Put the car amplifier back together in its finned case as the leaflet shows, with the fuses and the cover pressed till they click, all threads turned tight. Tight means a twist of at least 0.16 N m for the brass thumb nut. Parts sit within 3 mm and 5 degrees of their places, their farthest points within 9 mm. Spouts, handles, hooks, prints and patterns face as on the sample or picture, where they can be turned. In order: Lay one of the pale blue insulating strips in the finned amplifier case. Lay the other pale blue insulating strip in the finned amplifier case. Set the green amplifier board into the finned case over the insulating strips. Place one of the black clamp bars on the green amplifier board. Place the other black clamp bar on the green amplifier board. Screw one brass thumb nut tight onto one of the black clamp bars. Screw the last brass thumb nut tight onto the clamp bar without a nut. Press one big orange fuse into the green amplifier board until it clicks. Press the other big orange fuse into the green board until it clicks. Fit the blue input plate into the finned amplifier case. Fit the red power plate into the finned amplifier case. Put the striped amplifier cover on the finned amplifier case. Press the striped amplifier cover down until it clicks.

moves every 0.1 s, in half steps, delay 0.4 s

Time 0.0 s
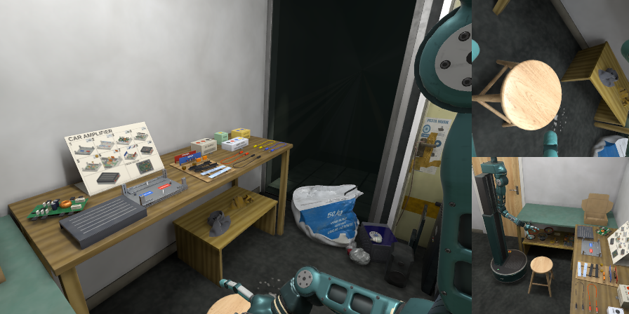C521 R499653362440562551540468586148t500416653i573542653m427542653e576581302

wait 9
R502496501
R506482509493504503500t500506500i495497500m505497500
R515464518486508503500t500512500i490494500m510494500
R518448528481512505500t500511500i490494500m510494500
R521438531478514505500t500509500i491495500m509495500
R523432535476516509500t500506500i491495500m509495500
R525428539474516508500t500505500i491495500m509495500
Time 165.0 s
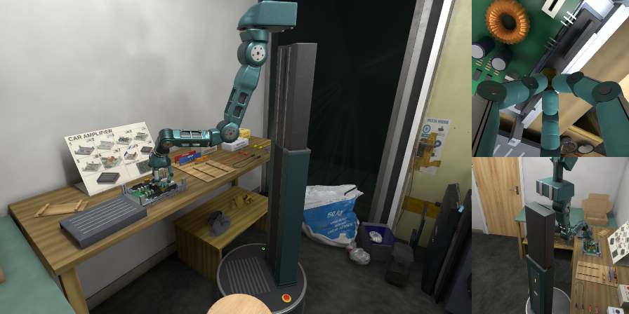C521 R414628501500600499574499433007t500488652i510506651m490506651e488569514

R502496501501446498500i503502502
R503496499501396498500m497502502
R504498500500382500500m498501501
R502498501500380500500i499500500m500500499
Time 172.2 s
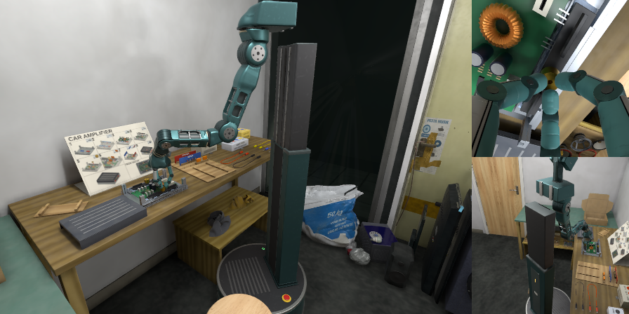C521 R414628501500600499566499425009t500487652i513507653m490506651e486568513

R502496501503412499500
R502496501500384500500
R503498502500380500500i500500501m499500500
R501498503500382500500i502501501m501499498
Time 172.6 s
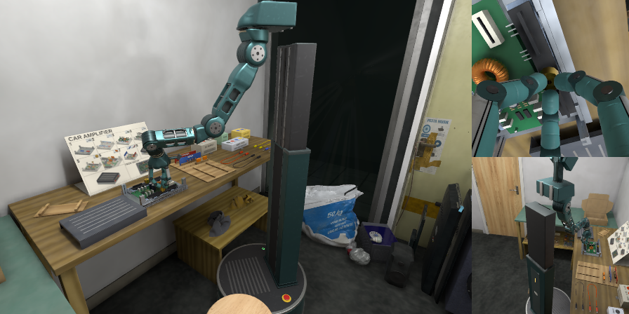C521 R414628501500600499495499400009t500487653i512507652m490506652e474561509

R499502502500386500500
R499506502499390502500
R499508502501414503500
R499508502501492503500i501501501
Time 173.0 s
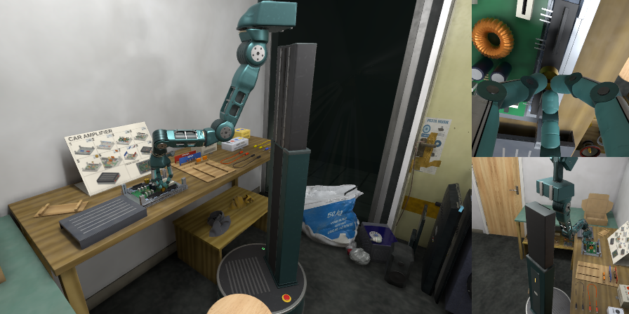C521 R414627501501600500565499424008t500487653i509505651m488507654e486568513

R500510500500566500500
R500512500500604500500
R498512499500618500500i503502502
R498512499501622498500
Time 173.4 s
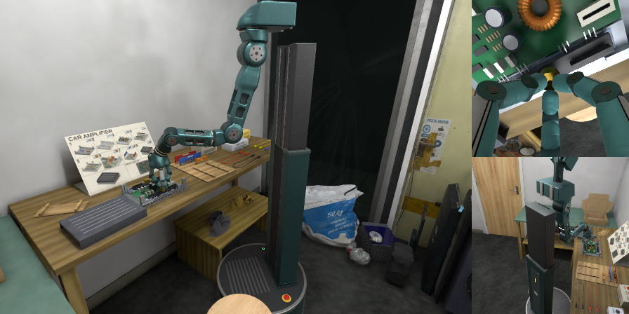C521 R414628501501600500600499491008t500487653i510506652m489506652e494571519

R498510499501622498500
R500508500501622498500i504502503
R500502500503616499500
R500498500503542499500i505503503
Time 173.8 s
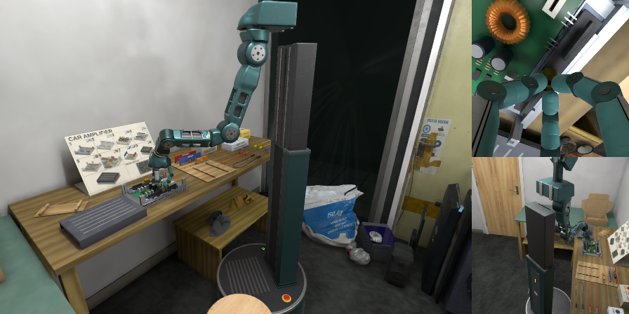C521 R414628501500600499575500434008t500487652i509505651m488507653e488569515

R500496500503446499500
R503496502501396498500
R505496503503384499500i504502502
R503498502502380501500i502501501
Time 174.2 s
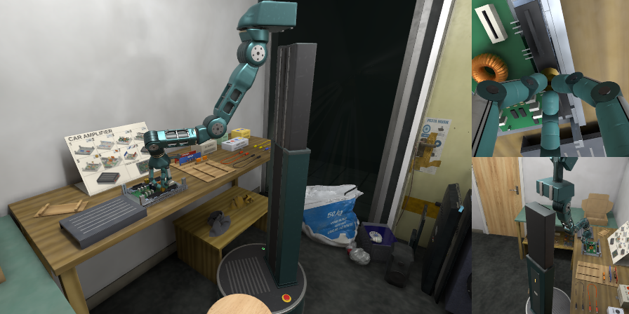C521 R414628501499600499497499400008t500487652i509505651m488507653e474561509

R501500503499380502500i498499499
R498504503499386502500
R499506502501394503500
R499508502501444503500
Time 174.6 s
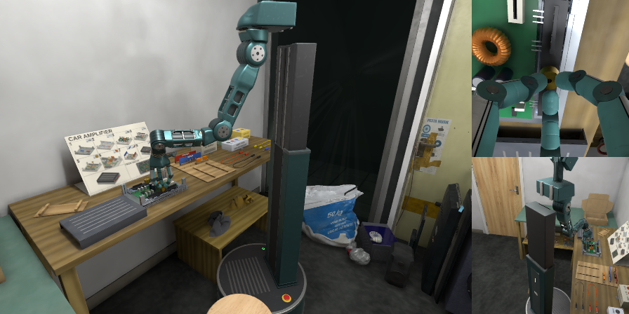C521 R414627501501600500554499416011t500487653i514508654m488507652e484567512

R499508502500526500500i499499499
R500510500501584498500
R499510497501610498500
R500510500500620500500i498499500
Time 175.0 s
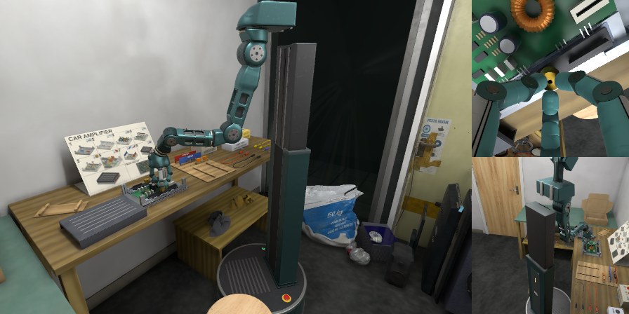C521 R414628501500600500600500491010t500487653i512507653m488507652e495571519

R500510500503622499500m501499500
R500508500503622499500
R500506500501622498500
R500500500501594498500
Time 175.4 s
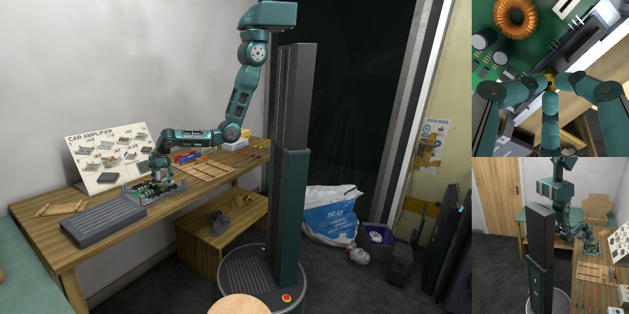C521 R414628501500600499583499445010t500487652i512507652m488507652e490569516

R500496500504504498500
R500494500503422499500i498499499m502499499
R502494501502388501500m501500500
R502496504502382501500
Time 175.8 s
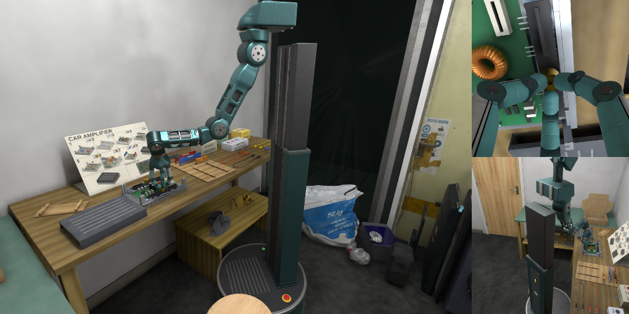C521 R414628501499600499509499400010t500487652i512507653m488507653e476563509

R501500503500380500500
R499502502500382500500i501500500
R499504502500390500500
R499506502499404502500
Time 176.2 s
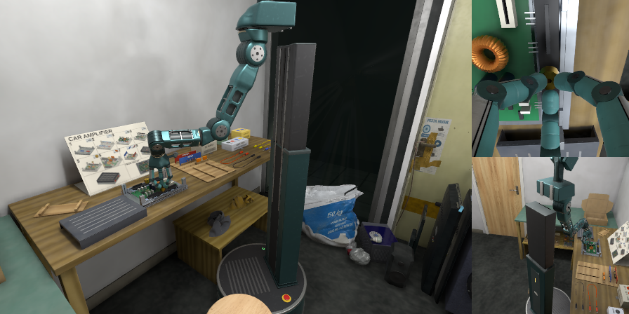C521 R414627501500600500552500415008t500487653i510506652m489506652e485568513

R499508502499474502500m499500500
R502510501502554501500
R500512500500598500500
R500512500500616500500i502501502
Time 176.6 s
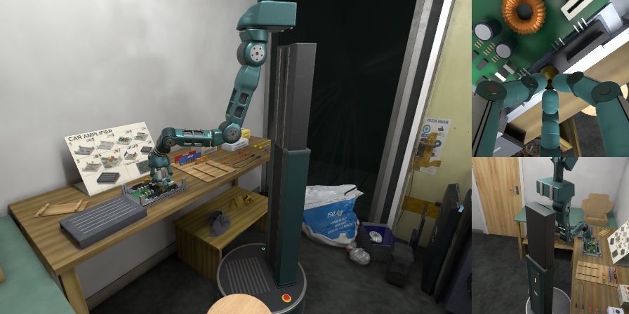C521 R414628501501600500598499482008t500487653i510506652m489506653e494571519

R500510500501622498500
R500510500501622498500i503502502
R500508500501622498500i503502503
R500504500502622497500i504502503
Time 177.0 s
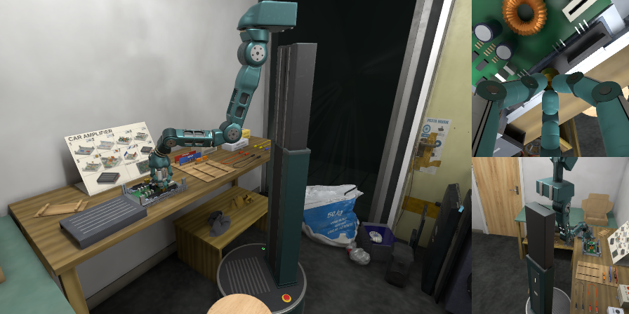C521 R414628501500600499590500456008t500487652i510506651m489507653e491570517

R500500500504560498500
R500496500503464499500i505503503
R503496499502402501500
R503496502502384501500
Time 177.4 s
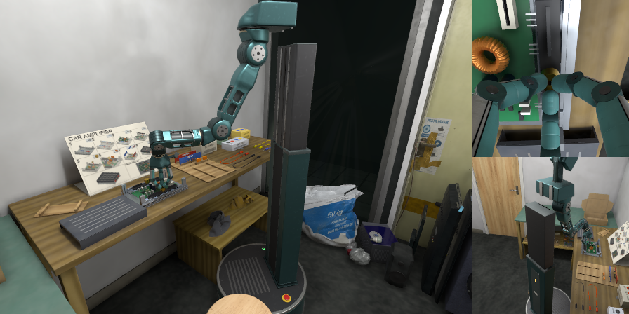C521 R414628501499600499522499402008t500487652i509505651m489507653e478564510

R505498503502380501500i503502501
R501500503502380501500i500500499
R498502503502386501500i498499499
R498506503500392500500i498499499
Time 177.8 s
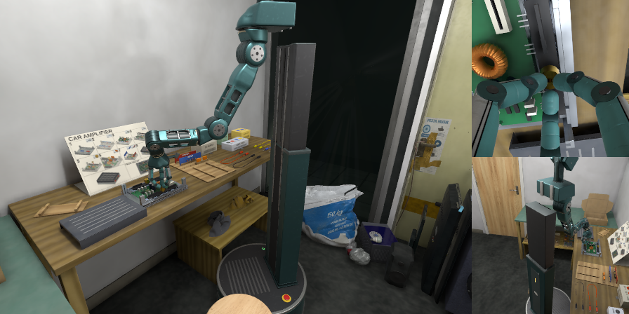C521 R414628501500600499540499408010t500487653i512507654m489507653e483567512

R499508502499428502500i498499499
R500508500501508503500
R500510500500576500500
R501510498501608498500
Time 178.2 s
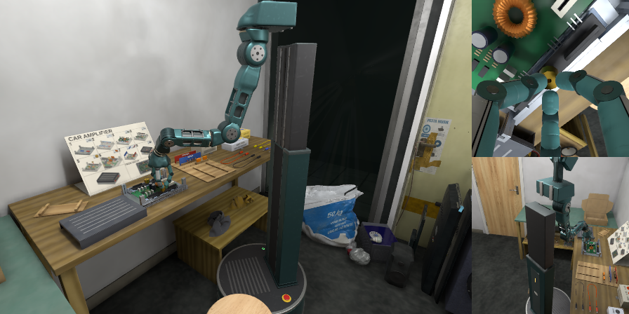C521 R414628501501600500596499472011t500487653i513507653m489507653e493571518

R501510498501618498500i498499500
R500510500501622498500
R500510500503622499500m501499500
R501506498503622499500
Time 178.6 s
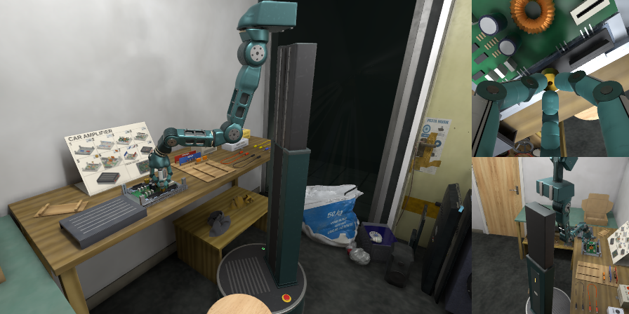C521 R414628501500600499594500467010t500487652i512507653m488507653e492571517

R500502500503614499500
R499502502504572498500i498499499
R499500502504528498500m501499499
hold
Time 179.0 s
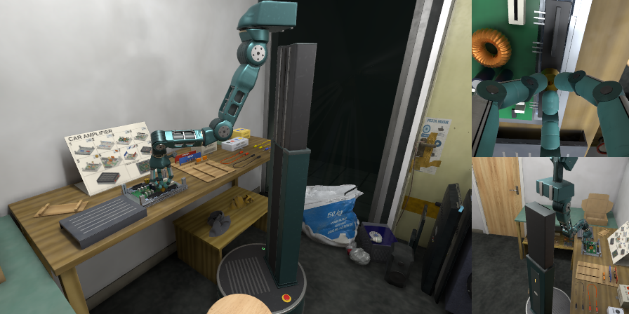C521 R414628501500600499535499406010t500487652i512507653m488507653e480565511

hold
hold
R502500501500500500500
R502500501500474500500
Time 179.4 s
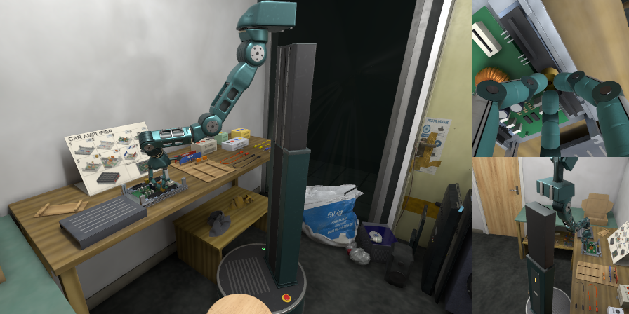C521 R414628501500600500482500402010t500487652i511507653m489506653e471559508

R502496501500426500500
R502494501500394500500
R502494501500384500500
R502498501500380500500
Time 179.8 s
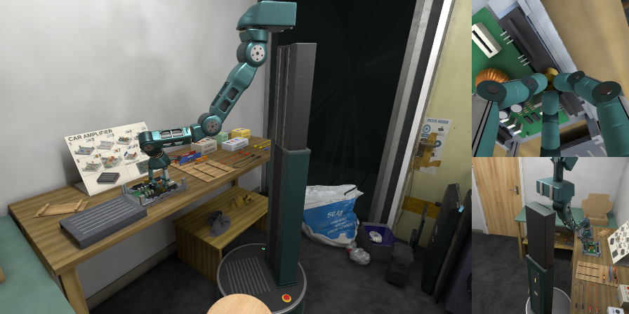C521 R414628501500600500484500401009t500487652i511506653m489507652e471559508

R499500502499380502500i501500500
R499502502499386502500m500500501
R500506500500392500500
R500508500500420500500
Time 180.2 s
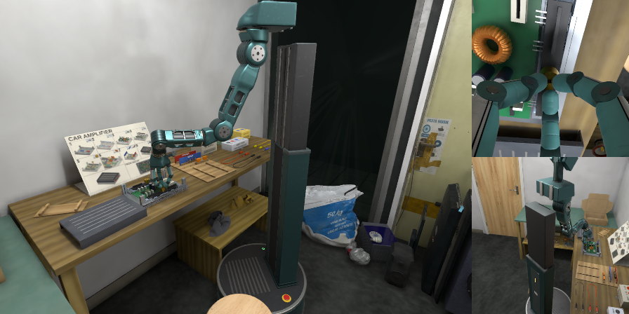C521 R414627501501600500558500418008t500487653i510506652m489506652e483566511

R501510503499500502500
R503512502500572500500m499500500
R502514501501606498500
R499512502501618498500i501500501
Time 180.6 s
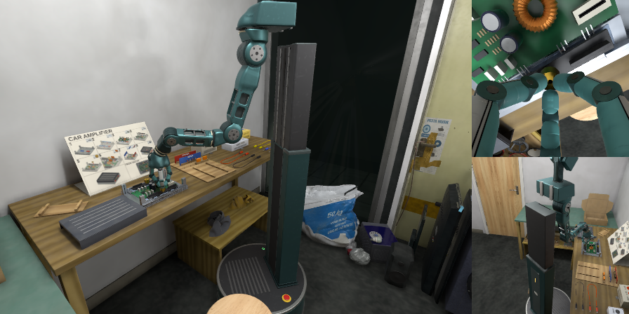C521 R414628501501600500599499487008t500487653i511506652m489506653e493571518

R499512502501622498500m498501501
R501512503503622499500
R501508503504622498500i501501502
R502502501502610497500m498501502
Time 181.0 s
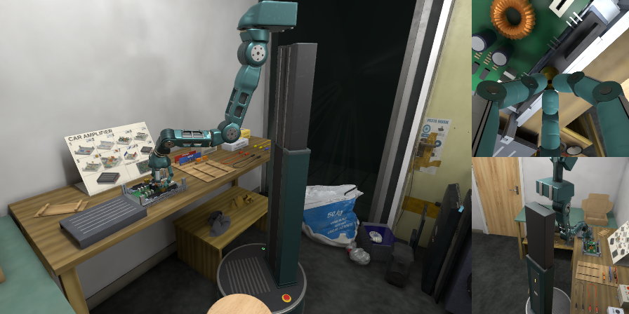C521 R414628501500600499580499441008t500487653i510506651m490506652e491570516

R502498501502532497500i502501502m498501502
R502496501503440499500i503502502m498501502
R503496502502394501500m499500500
R505496503502384501500m501500499
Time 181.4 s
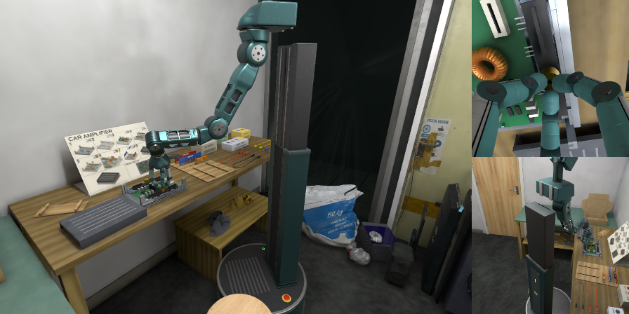C521 R414628501499600499505499400008t500487653i510505652m490506652e477563509

R503498502502382501500
R499502502500380500500i500500499
R496504502500388500500i499500499
R499506502499394502500
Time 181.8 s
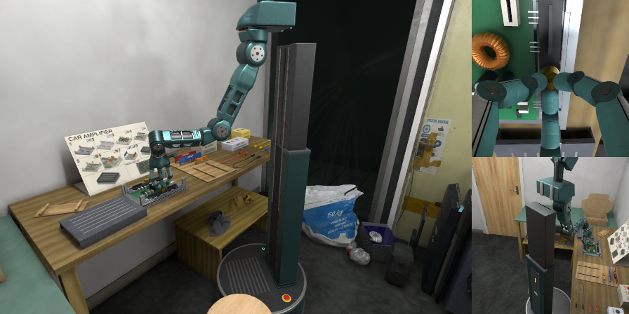C521 R414627501501600499556499417010t500487653i512507653m488507653e484567512

R499508502501450503500
R501510503502534501500
R500512500500590500500
R498512499500612500500
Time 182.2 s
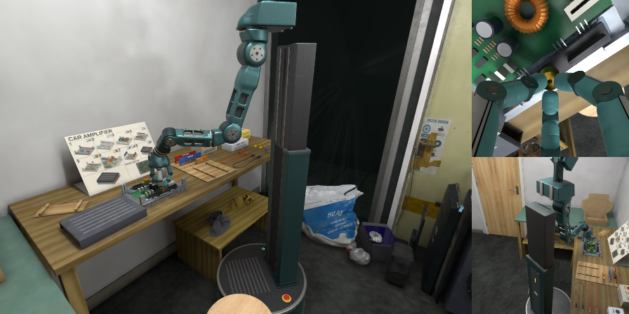C521 R414628501501600500597499478010t500487653i511507653m489506652e492571517

R498512499501620498500
R498510499501622498500i502501502m501499500
R498510499503622499500
R498506499503622499500
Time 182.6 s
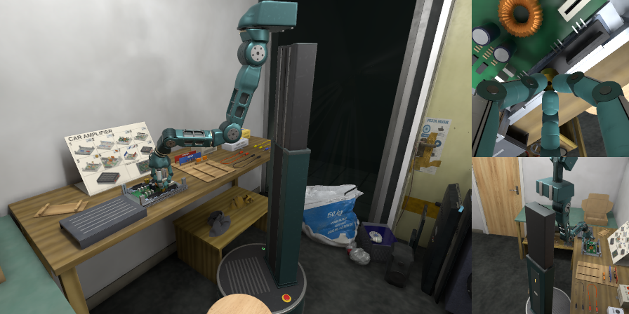C521 R414628501500600499582500443009t500487652i510506651m488507653e490569515

R500500500503586499500i503502503
R499496502501494498500m502499499
R499494502501416498500m501499499
R503496502502386501500
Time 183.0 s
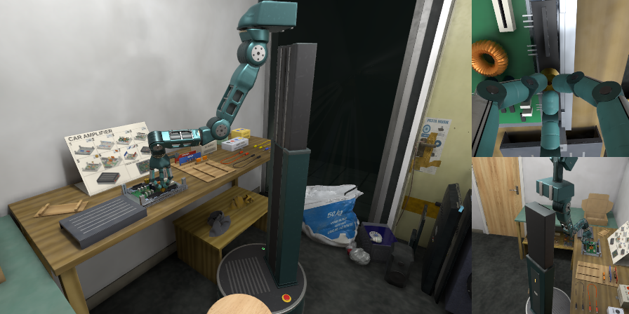C521 R414628501500600499517499402009t500487652i510506651m488507653e479564510

R505498503502382501500m499500500
R503500502502380501500
R499502502502384501500i499499499
R498504503499390502500
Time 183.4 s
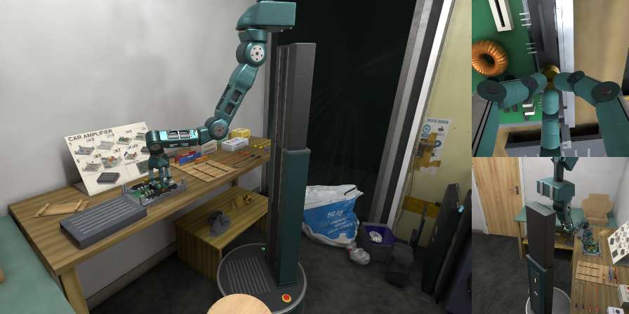C521 R414628501501600499534499406009t500487653i512507654m490506652e478564510

R498506503499408502500
R499508502501482503500i499499499
R502512501502560501500
R500512500501602498500
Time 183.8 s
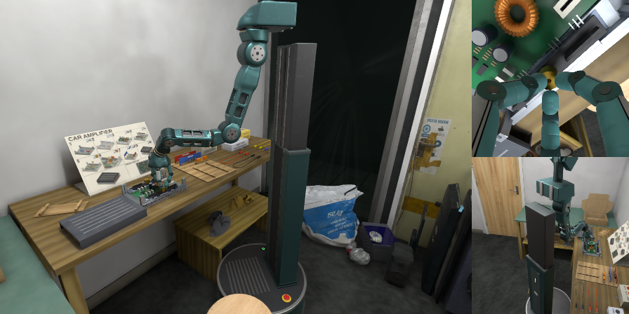C521 R414628501501600500594499466010t500487653i512507654m489506652e491570516

R500512500501616498500i498499499m500500501
R500512500501622498500
R499510502503624499500
R499508502504622498500i497498499m499500502
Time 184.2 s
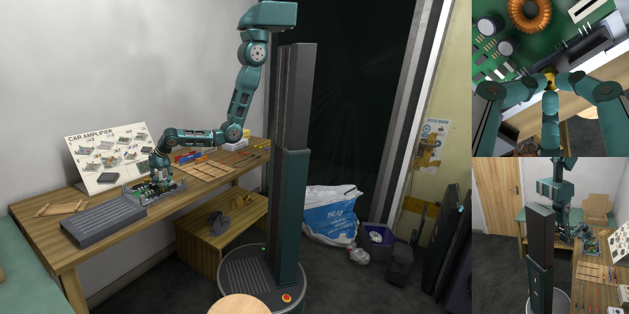C521 R414628501500600499593500463010t500487653i512507653m489506652e493571518

R502504501504618498500
R502500501504552498500
R502496504504456498500i497498498m498501502
R503496502501398498500
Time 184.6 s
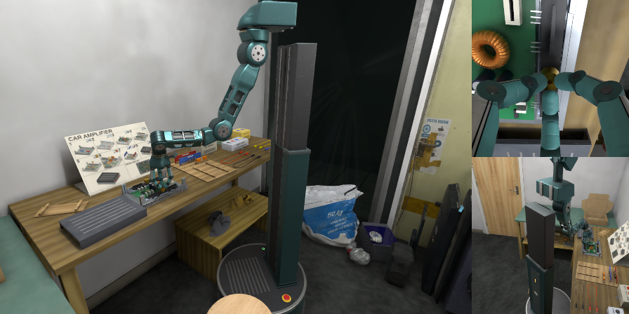C521 R414628501499600499520499402010t500487653i512507653m490506652e478563510

R503496502502384501500m497502502
R502498504502382501500i499499500m499501500
R501500503500380500500i501501501m500500499
R499504502500386500500
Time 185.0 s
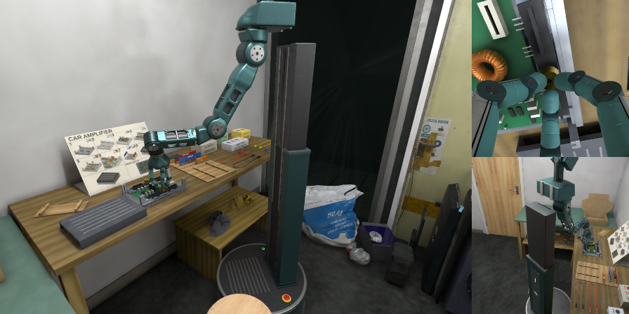C521 R414628501501600499522499402009t500487653i512507653m490506653e476563509

R499506502501392503500
R499508502501434503500
R499508502499518502500
R500512500500580500500i502501501
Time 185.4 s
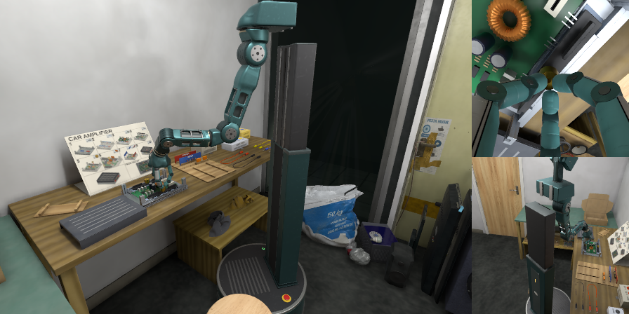C521 R414628501501600500589499455009t500487653i510506652m489507653e490570516

R500512500501610498500
R500512500501620498500m501500500
R500510500501622498500i503502502
R500510500501622498500
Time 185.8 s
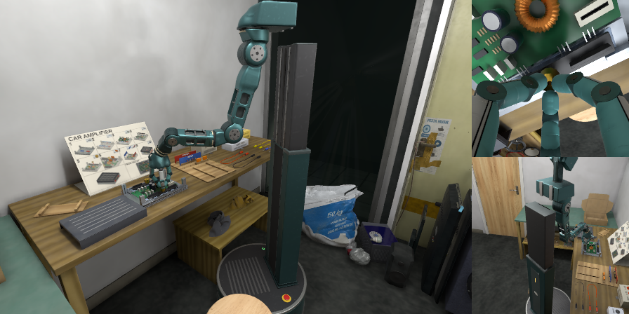C521 R414628501500600500597500474008t500487653i509505651m488507653e494571519

R500506500503622499500i504502503
R500502500504600498500m501499499
R500498500504514498500
R500494500501428498500i505503503
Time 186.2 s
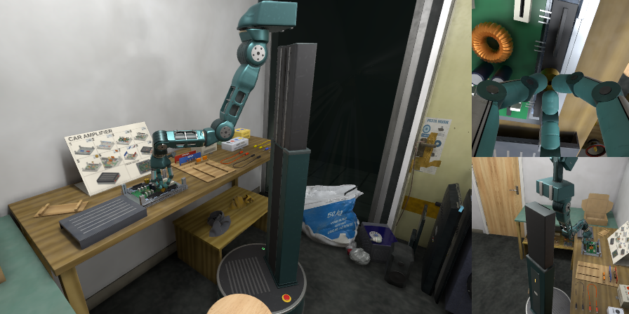C521 R414628501500600499543499410008t500487652i509505651m488507653e484567512

R503496502500390500500
R505498503502382501500m500500501
R503498502502380501500i501500501
R501500503502382501500i498499499
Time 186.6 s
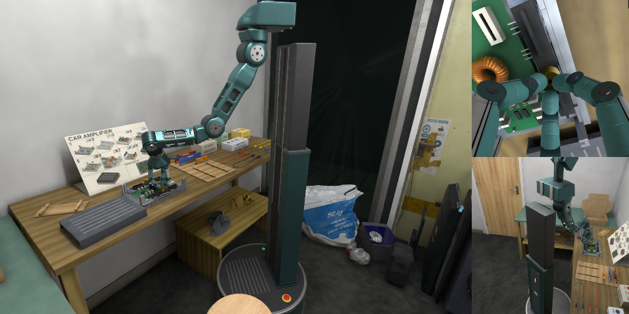C521 R413628501500600499509499400008t500487653i510506652m489506652e474561509

R498504503499388502500
R497508501499396502500
R497504501501432503500i499499499
R499502502501474503500m500500499
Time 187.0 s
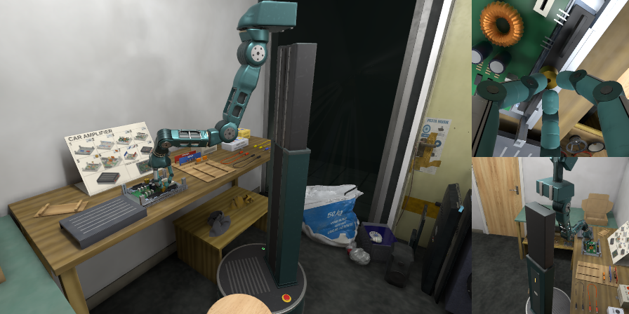C521 R414627501501600500583499444011t500487653i514508654m489506653e488569514

Ri498499499
hold
R500502500498502499500i498499499
R500506500498534499500
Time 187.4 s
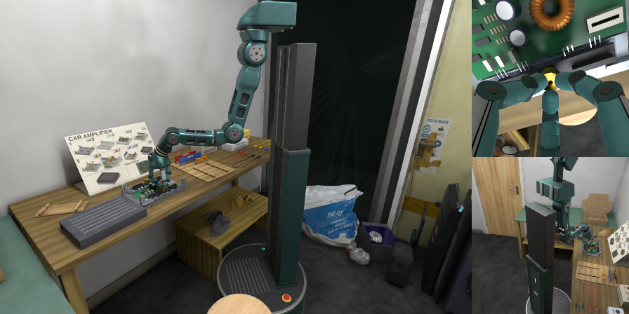C521 R414628501500600500600500502011t500487653i513507653m489507653e495571520

R501510498501576498500i497498499
R501510498501602498500m502499499
R501510498500614500500
R501510498500620500500
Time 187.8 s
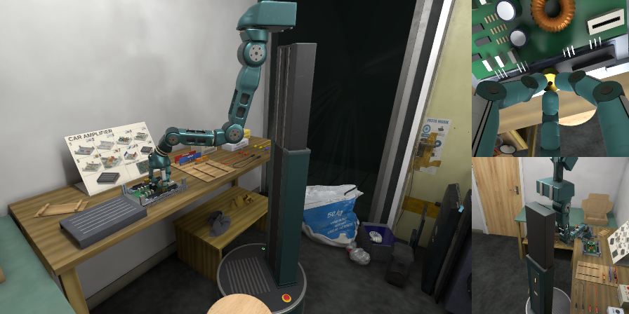C521 R414628502500600500600500499011t500487653i512507653m488507653e495571520

R499510497501620498500m503498499
R498508499501620498500i497498499
R498504499501622498500
R500500500501568498500
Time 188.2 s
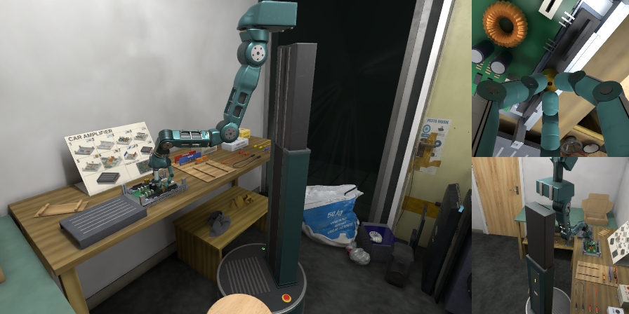C521 R414628502500600499572500430011t500487652i512507653m488507653e489569515

R498496499501472498500
R500494500500406500500m503498499
R502494501500384500500i496498498m501499500
R503496502502382501500m499500501
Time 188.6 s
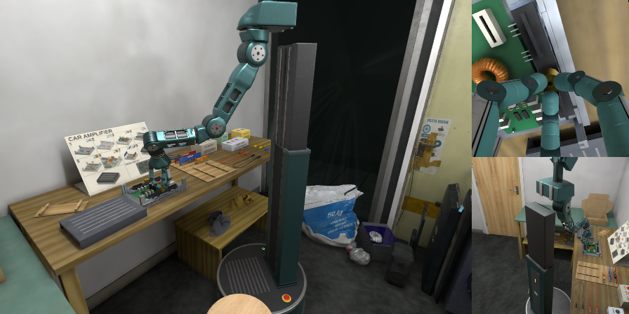C521 R414628501500600500494500400010t500487652i512507653m488507653e474561509

R502500501500380500500i499500500
R499504502500384500500i502501501m499501500
R499506502499392502500
R499508502499422502500
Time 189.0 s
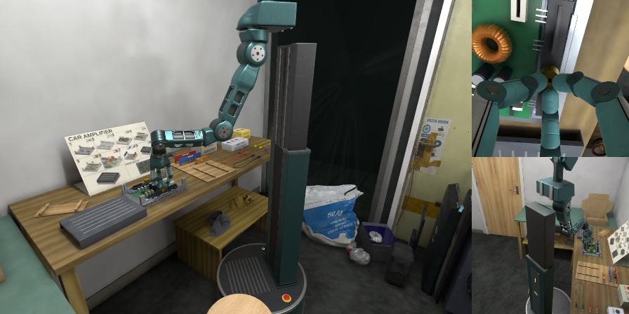C521 R414627501501600500558499418007t500487653i509505652m490506652e483566512

R501508503499500502500
R502512501500570500500
R502512501501604498500i502501501
R500512500501618498500
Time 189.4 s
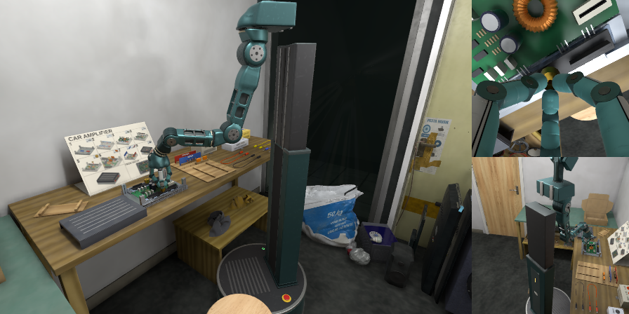C521 R414628501501600500599499487008t500487653i510506652m490506652e493571518

R500512500501622498500m499501501
R500512500503622499500i503502502
R502508501504622498500m498501502
R502502501502612497500
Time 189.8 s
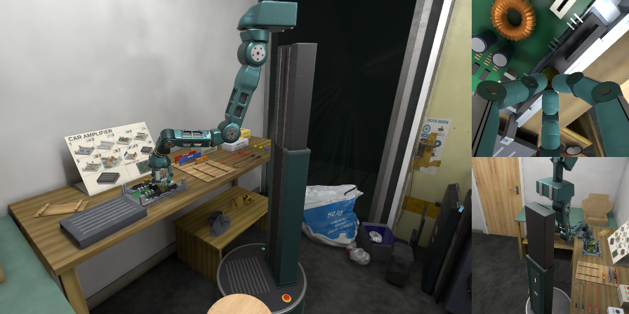C521 R414628501500600499581499441007t500487653i510506651m490506652e491570516

R502498501502534497500
R502496501503442499500i504502502
R504496500502394501500
R505496503502382501500m500500499
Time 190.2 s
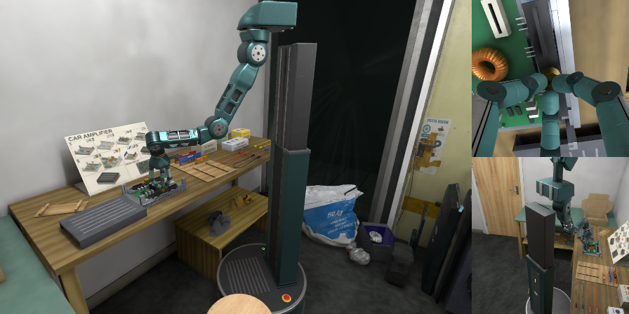C521 R414628501499600499506499400007t500487652i510506651m490506652e477563509

R503498502502380501500i500500501m501500499
R499500502502382501500i498499500
R496504502500388500500i498499499
R499508502500394500500
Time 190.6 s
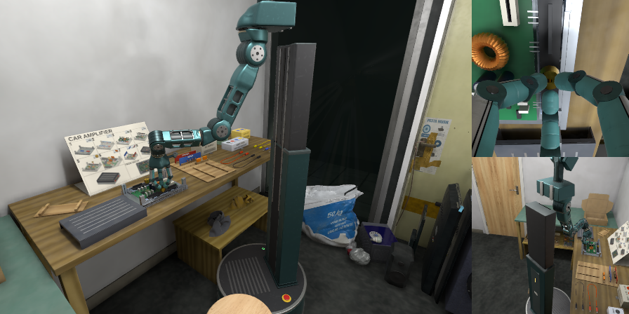C521 R414628501500600499546499411011t500487653i513507653m488507653e481565511

R499508502501450503500
R499508502501534503500i498499499
R500510500500588500500
R500512500501612498500
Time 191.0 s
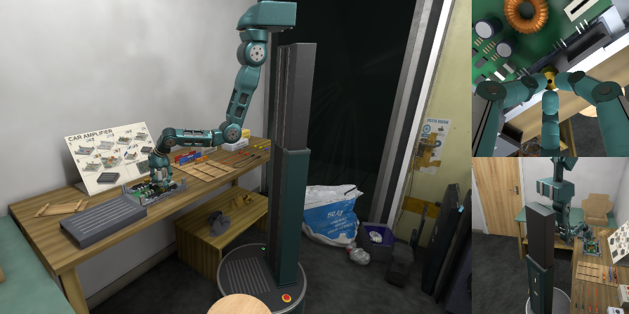C521 R414628501501600500597499478010t500487653i512507654m489507652e492571517

R498510499501620498500
R500510500501622498500m501499500
R500508500501622498500i498499499
R500504500503624499500
